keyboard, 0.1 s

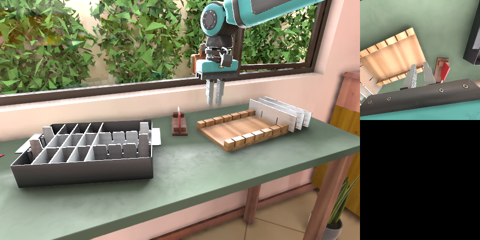R 105 216 627, -1 100 0, -94 -1 -33, 18. Camera 1103, 0 41 91, 100 0 0

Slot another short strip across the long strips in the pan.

> d22 w9 q1
